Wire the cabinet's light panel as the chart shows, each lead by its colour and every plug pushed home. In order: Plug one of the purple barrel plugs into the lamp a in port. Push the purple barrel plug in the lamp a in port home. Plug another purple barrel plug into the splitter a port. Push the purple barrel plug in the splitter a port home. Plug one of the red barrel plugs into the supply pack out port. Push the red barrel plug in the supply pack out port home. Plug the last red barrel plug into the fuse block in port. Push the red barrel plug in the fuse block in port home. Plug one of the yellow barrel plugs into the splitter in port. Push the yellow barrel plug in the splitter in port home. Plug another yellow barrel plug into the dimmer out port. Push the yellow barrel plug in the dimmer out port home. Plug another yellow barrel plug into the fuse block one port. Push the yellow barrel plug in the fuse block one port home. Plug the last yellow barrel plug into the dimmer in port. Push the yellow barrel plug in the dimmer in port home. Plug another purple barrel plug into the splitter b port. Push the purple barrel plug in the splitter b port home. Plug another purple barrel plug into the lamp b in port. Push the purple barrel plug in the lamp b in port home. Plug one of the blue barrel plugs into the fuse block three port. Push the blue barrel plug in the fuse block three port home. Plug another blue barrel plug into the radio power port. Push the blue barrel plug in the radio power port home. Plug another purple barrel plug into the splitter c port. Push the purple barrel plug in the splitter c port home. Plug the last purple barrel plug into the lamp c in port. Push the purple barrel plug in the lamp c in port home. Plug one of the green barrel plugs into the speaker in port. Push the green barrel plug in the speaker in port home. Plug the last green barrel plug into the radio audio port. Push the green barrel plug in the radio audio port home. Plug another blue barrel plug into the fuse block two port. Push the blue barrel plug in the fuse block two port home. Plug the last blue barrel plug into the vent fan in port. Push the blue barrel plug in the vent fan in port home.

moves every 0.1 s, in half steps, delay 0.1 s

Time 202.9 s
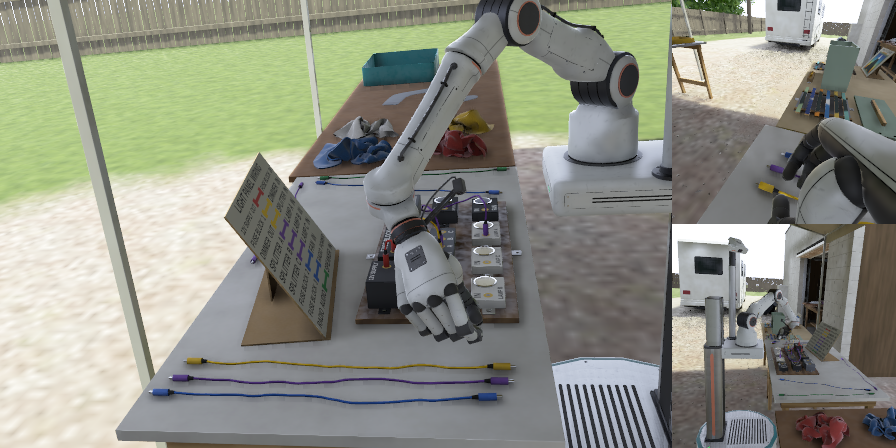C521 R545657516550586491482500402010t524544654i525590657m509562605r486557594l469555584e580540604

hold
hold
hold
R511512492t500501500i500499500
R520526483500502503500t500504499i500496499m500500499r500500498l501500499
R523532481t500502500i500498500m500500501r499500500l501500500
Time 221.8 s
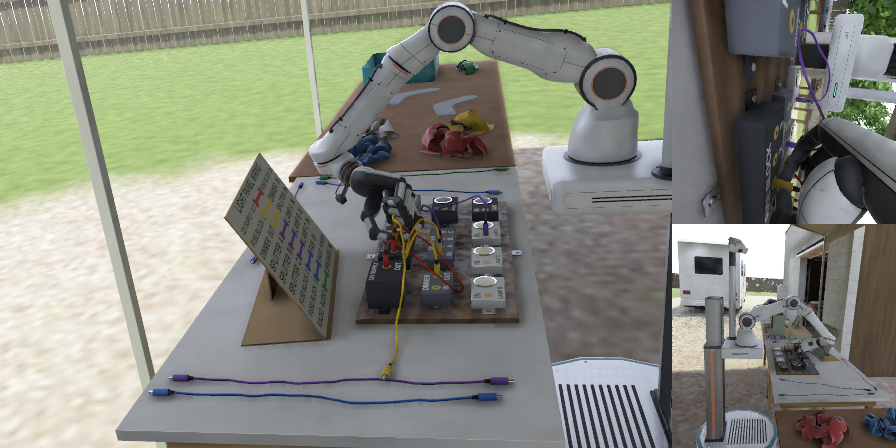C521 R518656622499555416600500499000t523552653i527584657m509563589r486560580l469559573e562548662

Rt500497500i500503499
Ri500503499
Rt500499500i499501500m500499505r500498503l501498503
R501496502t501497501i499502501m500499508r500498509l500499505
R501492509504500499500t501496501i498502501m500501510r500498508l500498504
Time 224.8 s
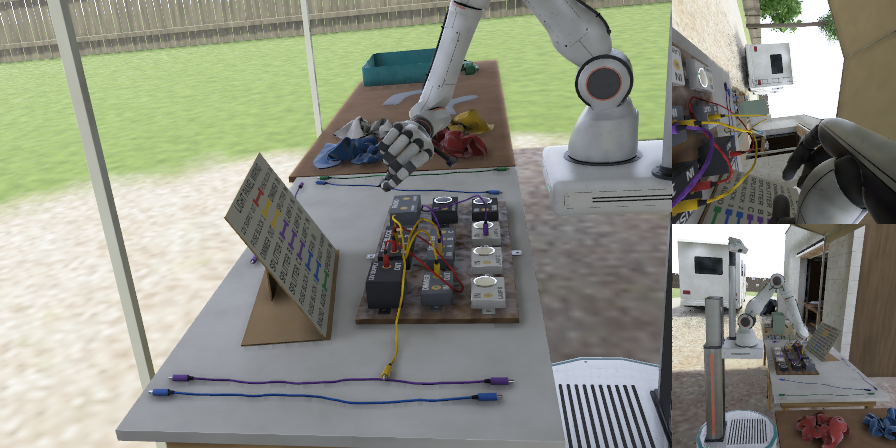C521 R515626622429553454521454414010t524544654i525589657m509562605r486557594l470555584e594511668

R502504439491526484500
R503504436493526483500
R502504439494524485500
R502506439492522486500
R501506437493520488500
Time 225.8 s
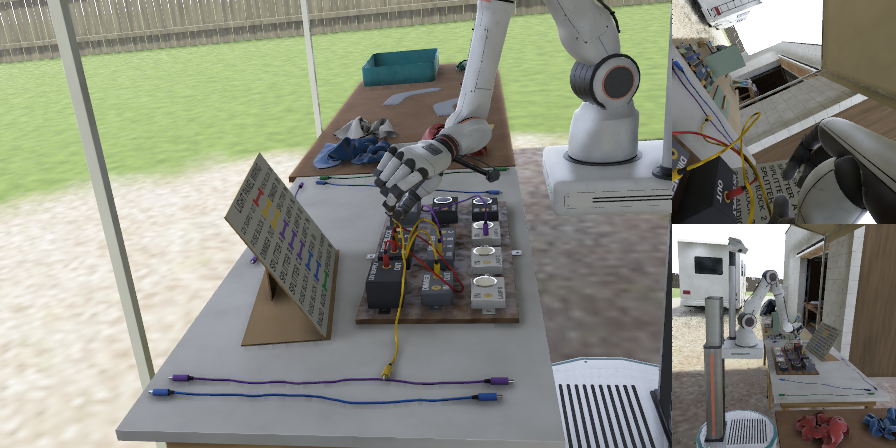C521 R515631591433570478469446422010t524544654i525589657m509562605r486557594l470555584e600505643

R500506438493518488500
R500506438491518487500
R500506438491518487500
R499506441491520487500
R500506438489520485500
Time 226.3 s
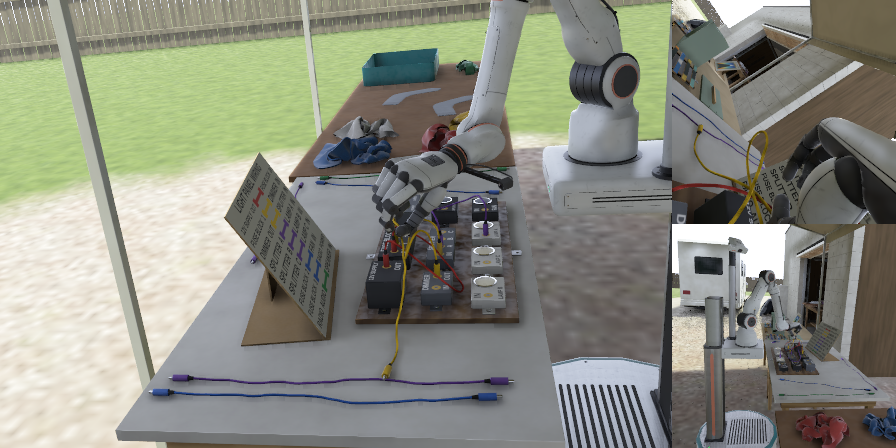C521 R514634575440578484449446433010t524544654i525589657m509562605r486557594l470555584e603505632

R499508441488520484500
R499508441485520483500
R499508441485522483500
R499508441484524482500
R500510443484524482500
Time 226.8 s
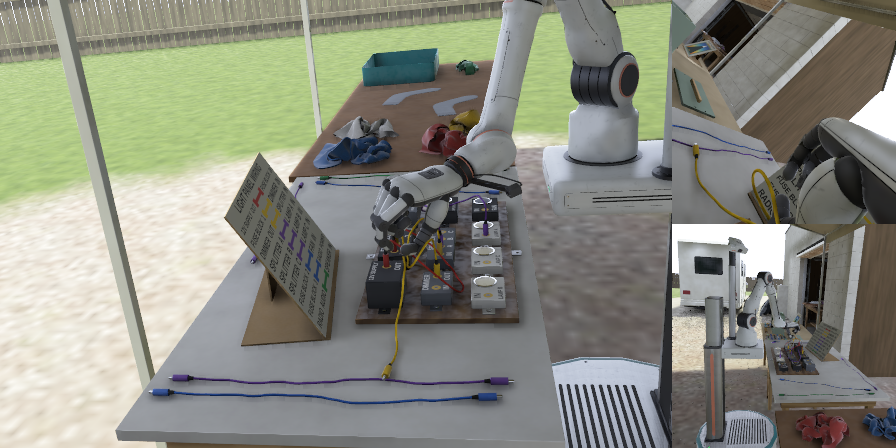C521 R514637560450585485427449453010t524544654i525589657m509562605r486557594l470555584e605508621

R502510444481522481500
R500510446480522480500
R499512448480524480500
R499512451480524480500
R500512453480522480500
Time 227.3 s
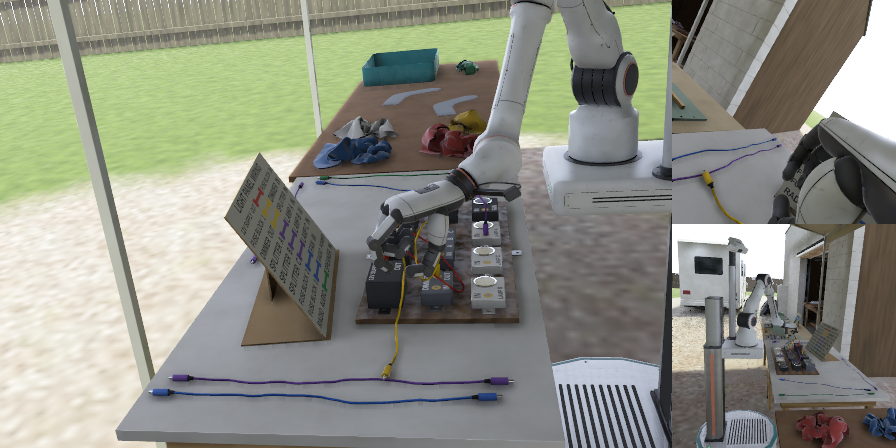C521 R514641546462590479412458478010t524544654i525589657m509562605r486557594l470555584e606512612

R500512453477522479500
R499512458479522481500
R499512458477522479500
R501514460479522478500
R501516460477522479500
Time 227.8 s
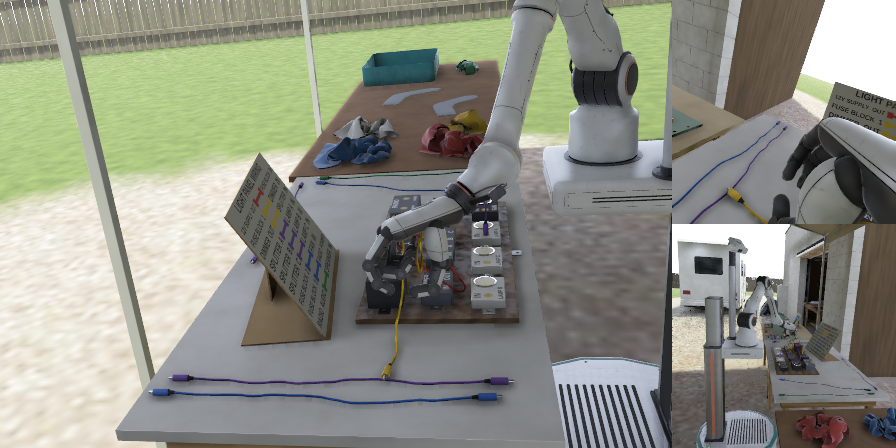C521 R514646531476591466403478507010t524544654i525589657m509562605r486557594l470555584e604516606

R502520462477520479500
R501524467480518480500
R500532473484516485500
R500540480489512488500
R502538489495506494500
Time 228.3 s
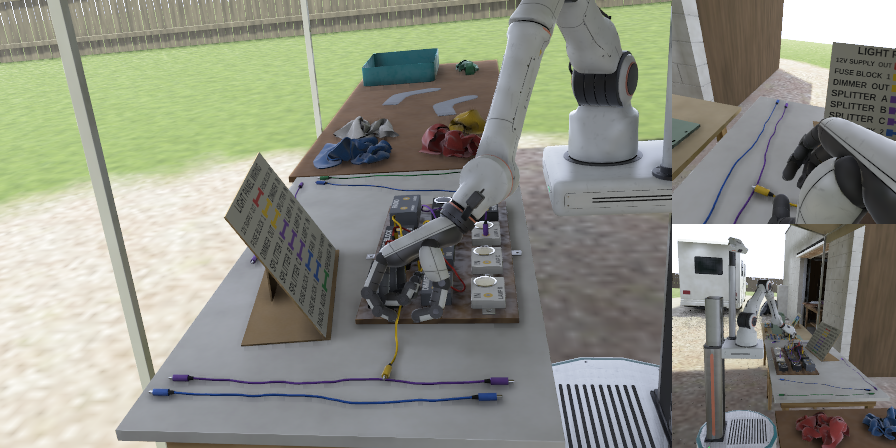C521 R515654521485587453404498527010t524544654i525589657m509562605r486557594l470555584e601522600

R502528496499502498500
R502514499
hold
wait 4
R501498504
hold
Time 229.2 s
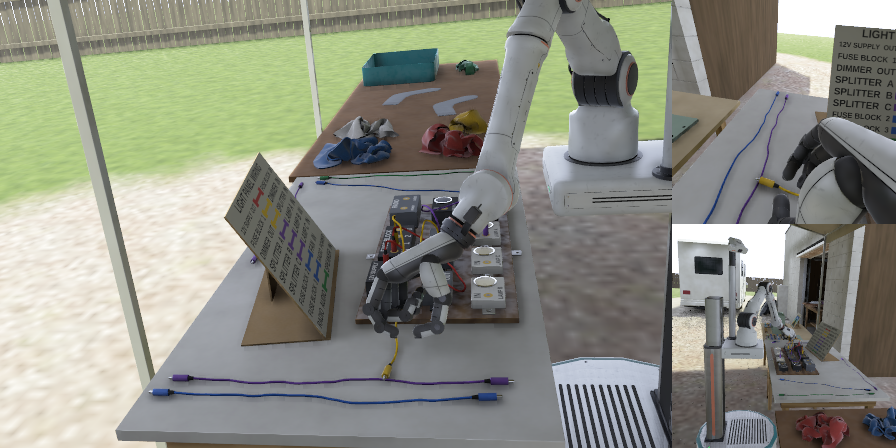C521 R515659519486587452404500529010t524544654i525589657m509562605r486557594l470555584e599527597

hold
hold
R489512495i500499499
R476526488t500504499i500496498m500500499r500500499l500500499
R471532484t500502500i500498500m499500500r500499500l501500500
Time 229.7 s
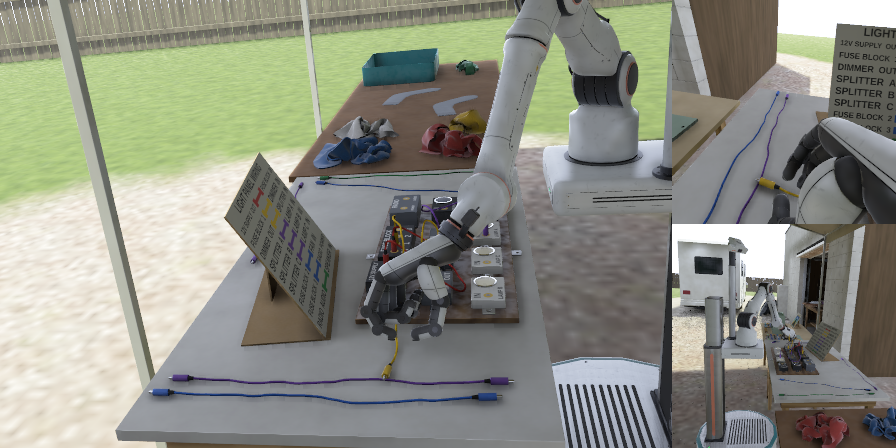C521 R513661519486587453404500529010t524544654i525589656m509562605r486557594l470555584e598528596

R474528484498498501500t500503499i500498499
R475528486t501506498i501494498m500500496r500500497l501501497
R475528486t500499500i500499500m500500501r499500500l500500501
R484520492t500502499i500496499m500500499r500501498l500500499
R494512499t499497502i499503502m500500503r500500502l500500502
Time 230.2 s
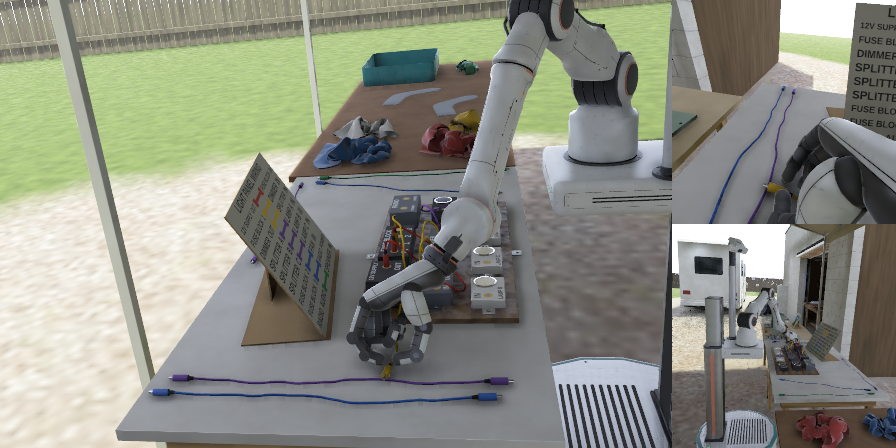C521 R505670514487587452404501528003t525549653i526585655m509561603r486557592l470555583e592538592

R501508502l500500501
R503508500498500501500
R503506500
hold
hold
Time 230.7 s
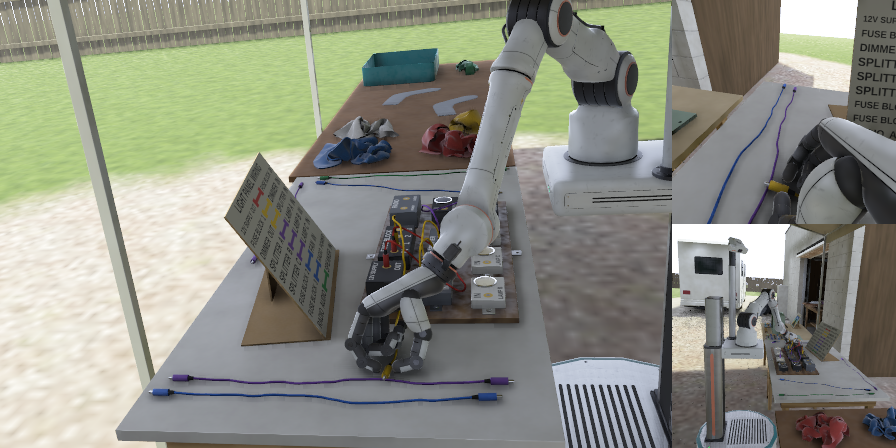C521 R505672514486586451404500528005t524547654i525587657m509561605r486557594l470555585e591540591

hold
R502502503t500503500i500497500
Rt500505500i500495500
Ri501495500
R501502502i501495500
Rt500502500i501495500
R501502502t500498501i499500500
Rt500501499i500498498m500500499r500500499l500500499
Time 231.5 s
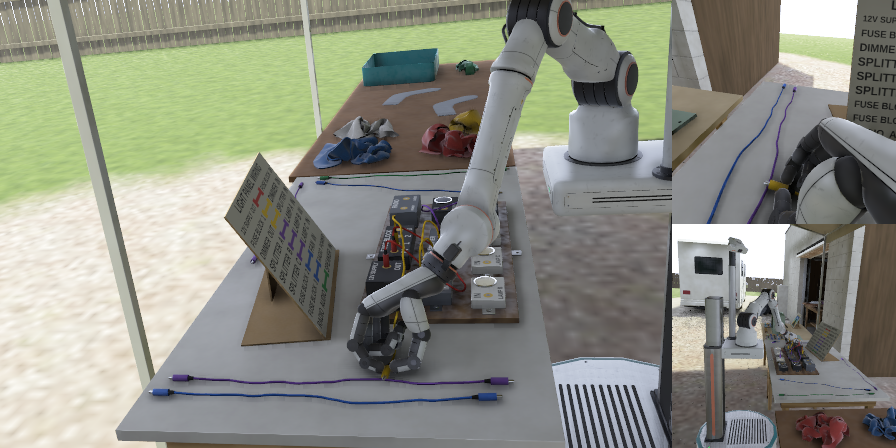C521 R505672514486586451404500528000t525552654i526581657m509561605r486557594l470555585e591541591

Rt500505497i501494496m500500496r500500496l501501496
Rt501509496i502491495m500500495
Rm500500495r500500496l501501496
Rt500509497i501492497m500500495r500500496l501501496
Rm500500496r500500496
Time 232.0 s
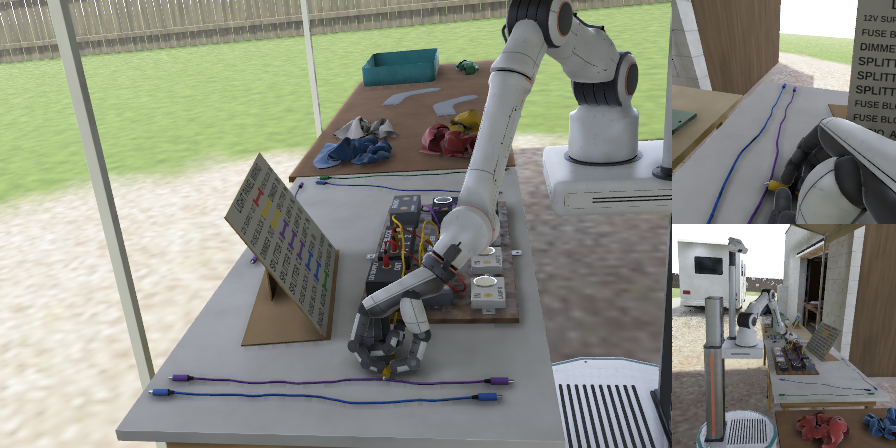C521 R505672514486586451404500528000t525552653i526579655m509562601r486557590l470556581e591541591

Rm500500496r500501496l500501497
R501498502t501510496i502491496m500500496r500501496l500501497
R501494502
R502486503t501508497i502493497m500500496r499501496l500501497
R502480503t500505498i500496498m500501496l500501497
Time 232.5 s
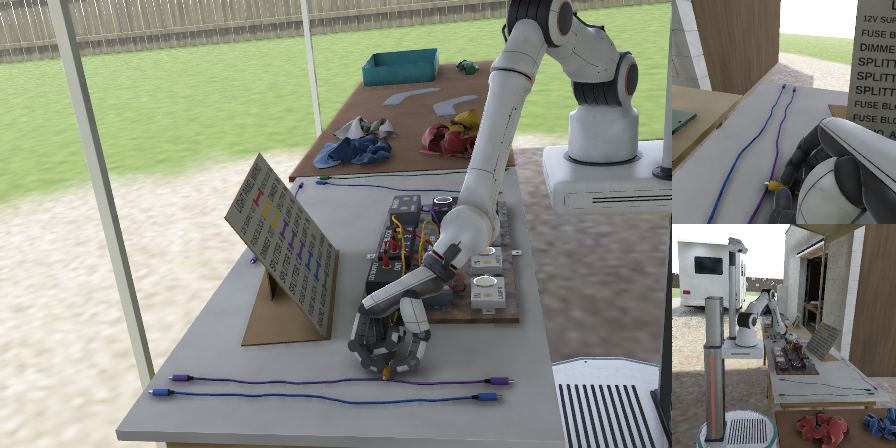C521 R505672514486586452404500528000t525553654i527579656m509562594r486558583l470558575e591540591

R502474506t500504499i500497499r499501497
R503470508m500502498r500502498
R503470510t501504498l500501499
R504476509t501505498i501495498r500502499
R502486506
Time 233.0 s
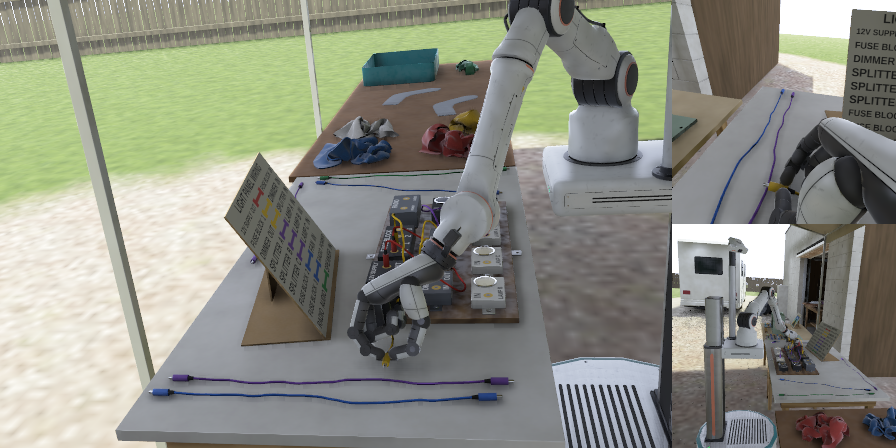C521 R505666515486586451404500528000t524553654i526579657m509563589r486559580l469559572e593535594

hold
hold
hold
R505480506502498503500
R508458511506494505500
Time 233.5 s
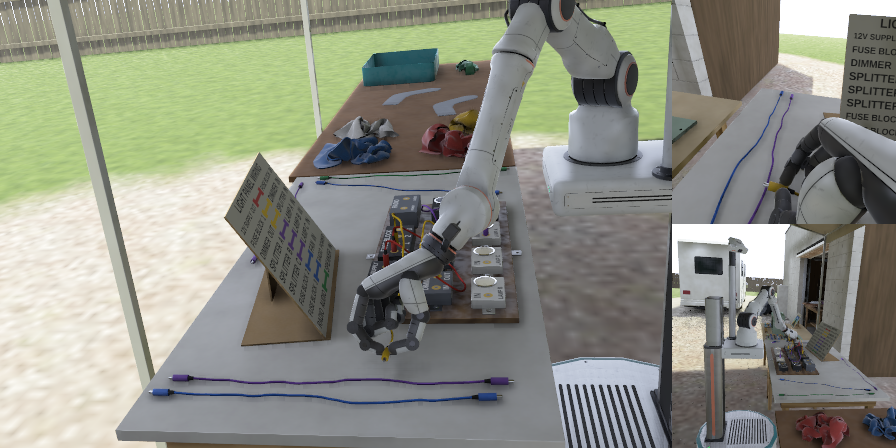C521 R506664516486586452404500528000t524553654i526579657m509564589r486560579l469560572e593534594

R513432518511490509500r499501500
R516414525514488512500
R518400529515486514500t501507497i500494497
R518396531516484515500t502508496i501493496
R518396531517484517500t501509496i501492496
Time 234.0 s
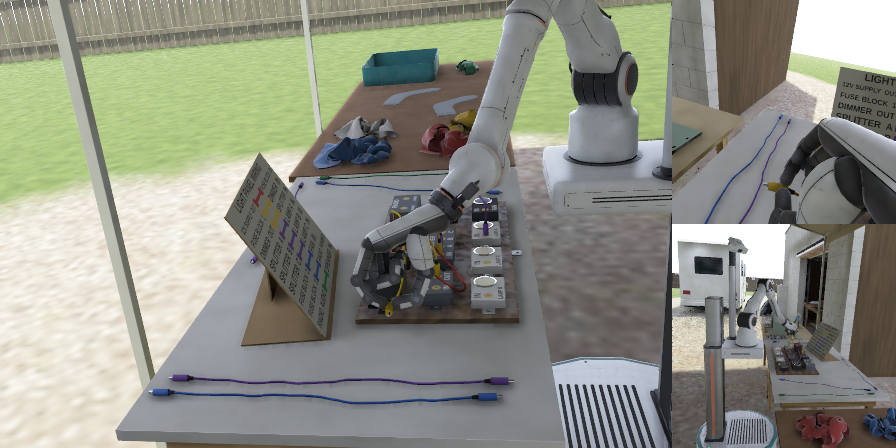C521 R508645522482589459402488518000t524553654i526579657m509564589r485561579l469560572e601521602

R518394534517484517500t502510496i502491496
R520396535517486517500t502511495i502490495
R519396536517488517500
R521396539517488517500
R525402544516488515500
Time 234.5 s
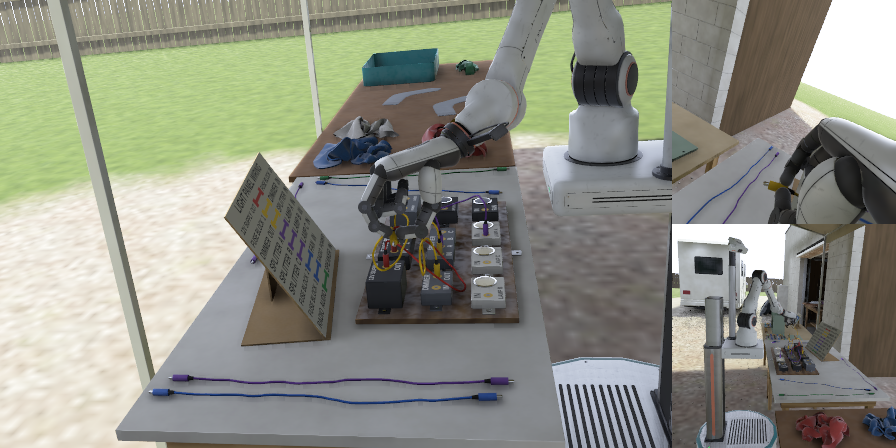C521 R513614532470591471405469500000t525553655i526579657m509564589r485561579l469560572e614506617

R529408550517488517500
R534414560519490516500
R539436571522492513500
R544456577525492511500
R547490575528490507500
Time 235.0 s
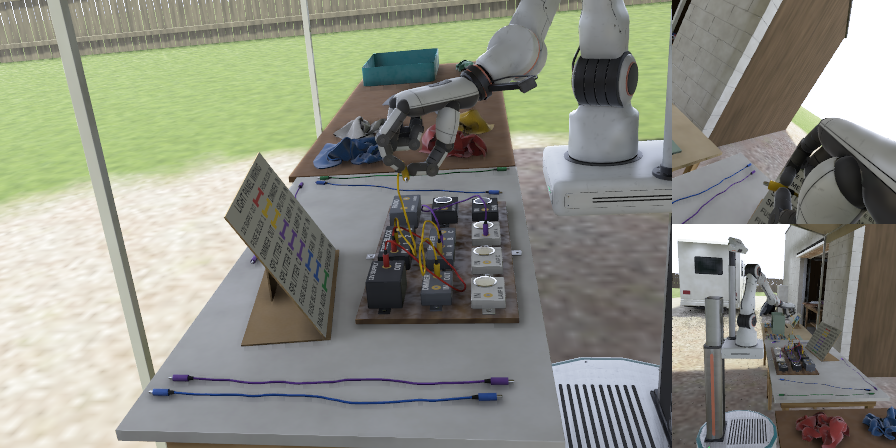C521 R522593548459590484411456484000t525553655i526579657m509564589r485561579l469560572e630496635

R548518569531490502500
R542548551534490500500
R538564532536488496500
R533574515538486494500
R530576508535486494500
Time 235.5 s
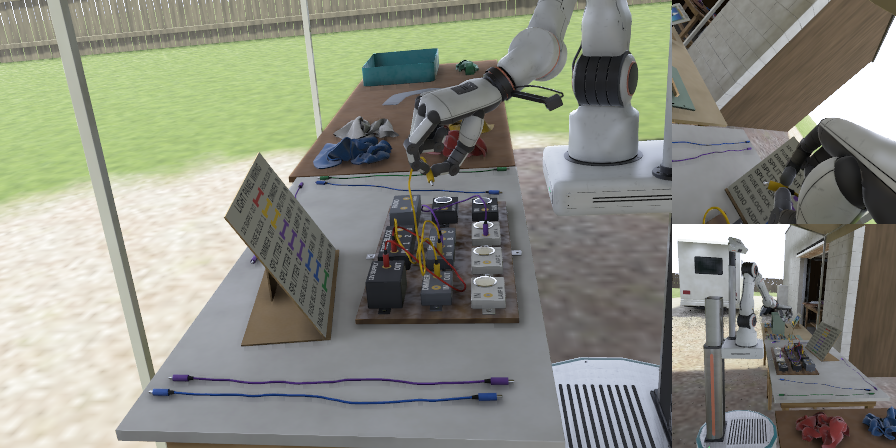C521 R533603563458590506415463462000t525553655i526579657m509564589r485561579l469560572e637495644

R526574501534484495500t501508496i501493497
R525576497534484492500t501507496i501494497m500500499
R524574495532484494500t501506497i501495498
R522574493534482495500t501505497
R521574495531482495500t501506497
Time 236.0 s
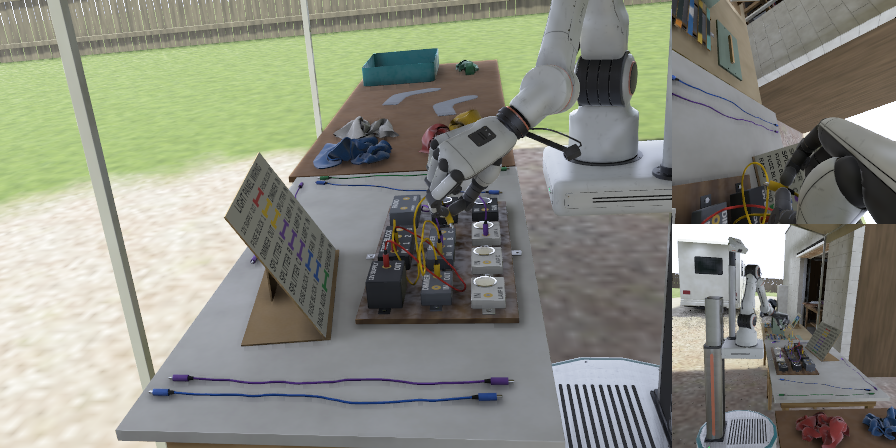C521 R540623563459586530421483441000t525553655i526579657m509564588r485561579l469560572e630497631

R518572494526484496500
R513572501522488496500t501507497i501494497m500500501
R507572502516492498500t501508496i501493496
R497564510507496500500t501509496i501492496
R487552519502498499500t501510495i501491495
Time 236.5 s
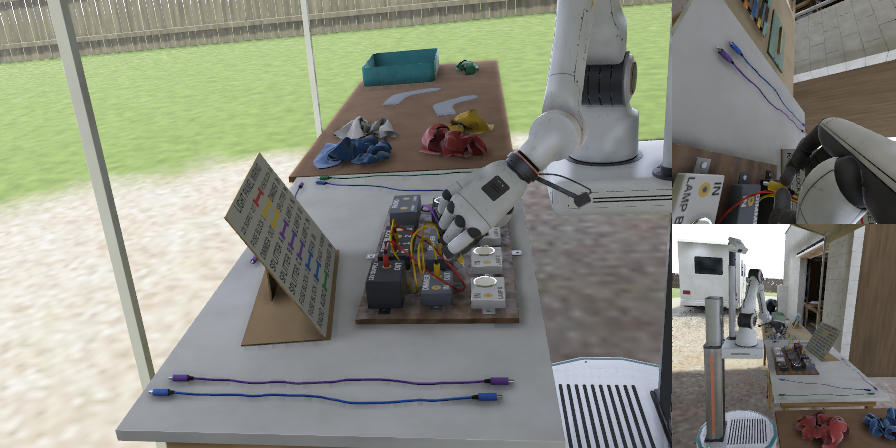C521 R543643563458579544428500430000t525553654i526579657m509564589r485561579l469560572e622504615

R476538528t502511494i502490495
R469526532
R469518532
R471512531
R479508523
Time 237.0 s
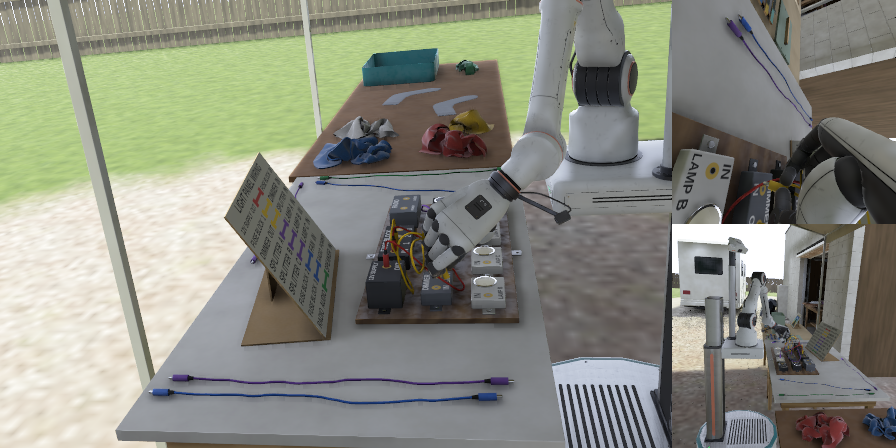C521 R536652571458579544429501430000t525553654i526579657m509564589r485561579l469560572e615508611

R486504515
R494500509t501509496i502491495
Rt500506498i501494497m500500499
Rt500505498
Ri501495498
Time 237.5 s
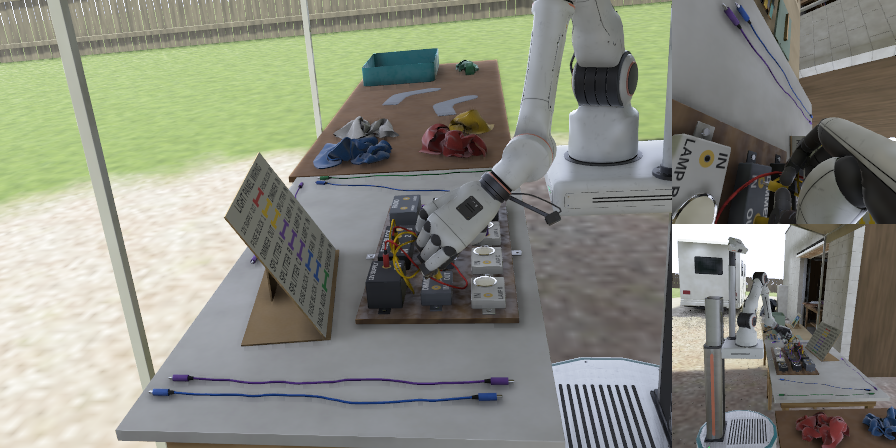C521 R533653573458580544429501430000t525553655i526579657m509564589r485561579l469560572e612509612

hold
R498500501
R496504501
R493506500
R491508501
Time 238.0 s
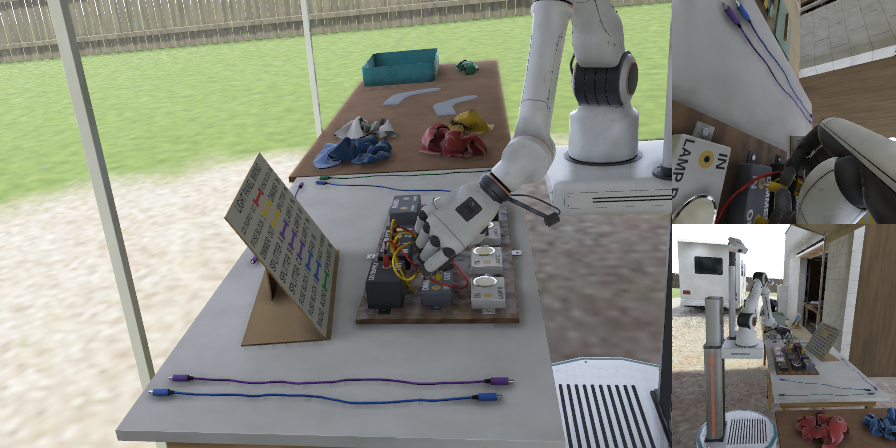C521 R533654573458579544429501430000t524553655i527579657m509564588r485561579l469560572e612509611

R490508503
R491510504
R495508504501500502500
R503504498508500511500
R510500493516500518500t501506497i501493497m500500501
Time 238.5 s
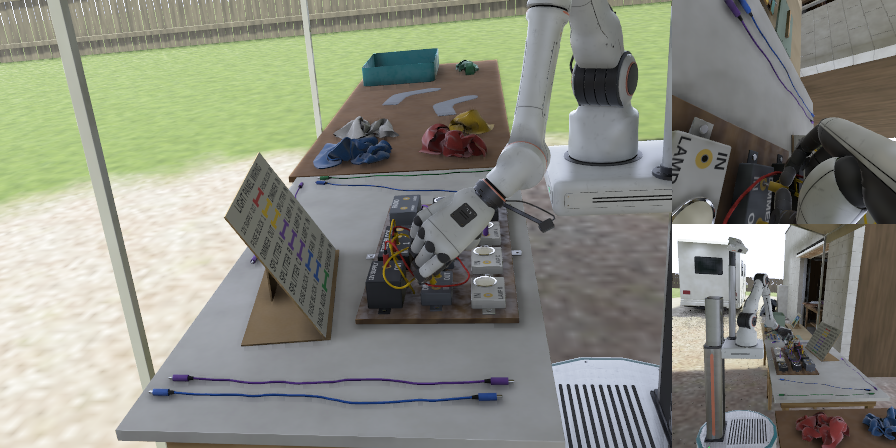C521 R530656573457578545429501430000t524553655i527579657m509564588r485561579l469560572e609511610

R514500492521500522500t501507497i501492496
R514502492521500522500t502508496
R514502492521500522500t502510496i501491495
R512504493520500520500t502511495i502490494
R510504497514500512500i502489494
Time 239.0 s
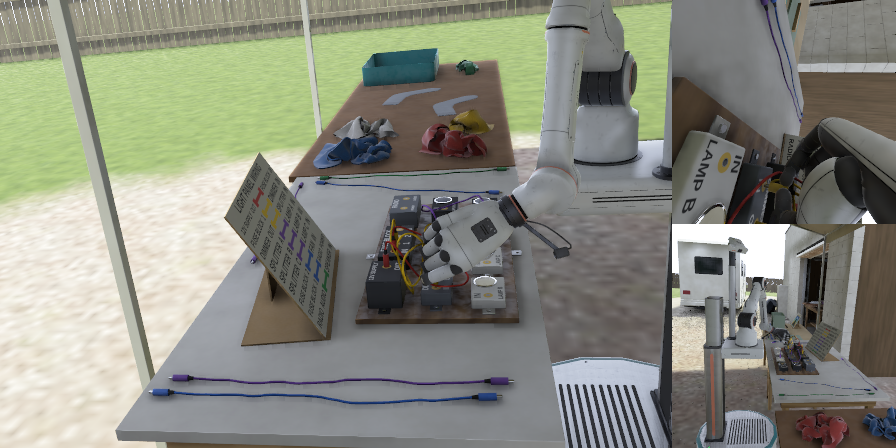C521 R532655572443559557429499430000t524553655i526578657m509564589r485561579l469560572e611518599

R506506501506500505500
hold
hold
hold
hold
R504504502
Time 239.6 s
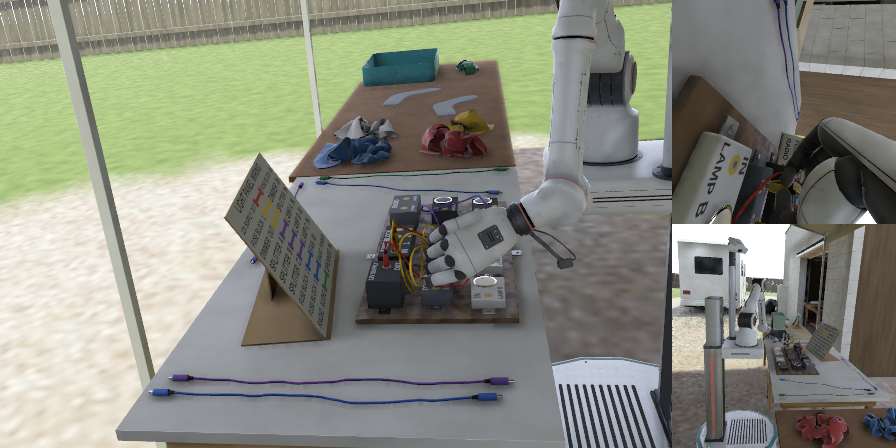C521 R533655571441554559429499430000t523553655i526579657m509564589r485561579l469560572e612521594

R505508504
hold
R502508503
hold
hold
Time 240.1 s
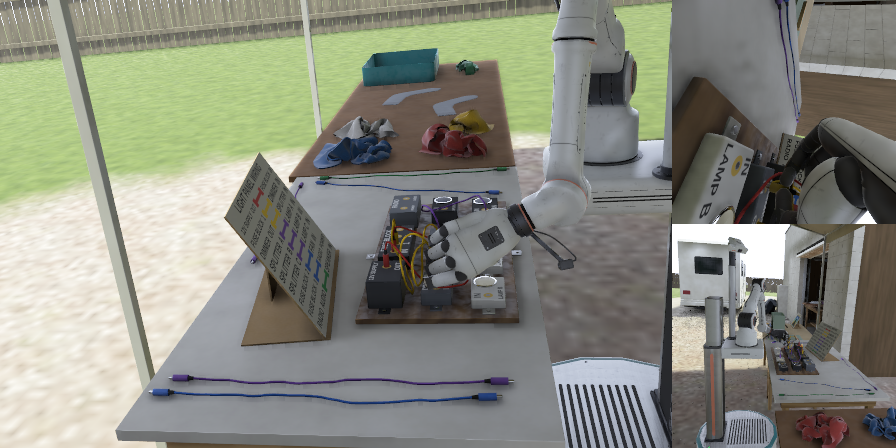C521 R533656571441554559429499430000t523553655i526579657m509564589r485561579l469560572e612522594

hold
R504502505t503516492i503484491l501499501
R504500505t504517491i504483490
Rt503512494i503489493m500500503r500499502l501498503
Rt502502498i501499497m500499506r500498505l501498505
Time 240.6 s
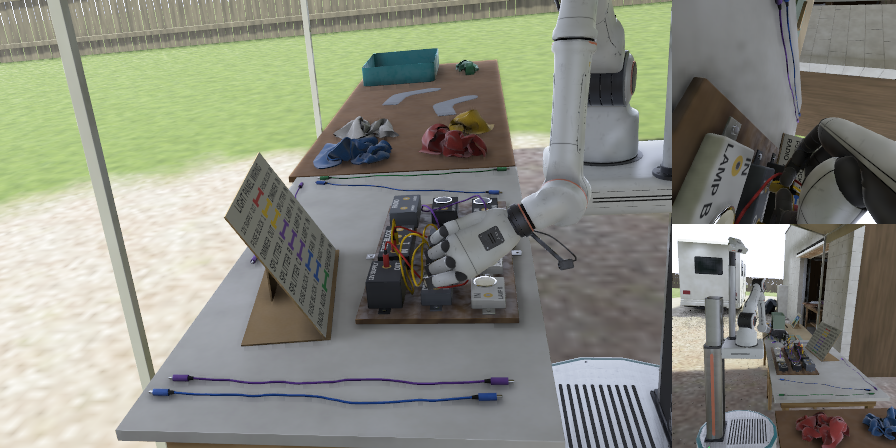C521 R533656571441555559429499430000t523553655i526579657m509564589r485561580l469560572e612521594

Rt501495500i499506499m500496512r501495510l502496508
Rt501494500i499507500m499499512r500497511l501498509
Rt500493501i498507501m500498506
Rt500497500m500500503r500501504l500500504
Ri499500500m500501503
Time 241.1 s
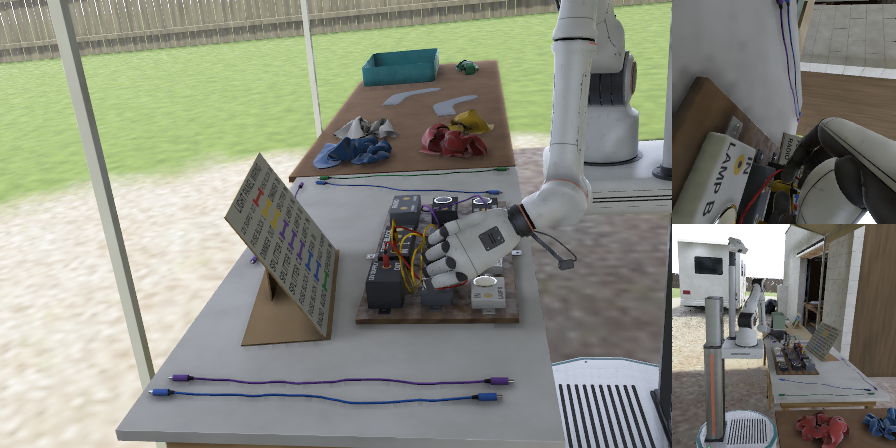C521 R533656571441555560429500430003t524549654i525585656m509561602r486556591l470555582e612522594

R500498503t500501500i500499500m500501503r500500501
R495498506
R490498510
R491498509
hold
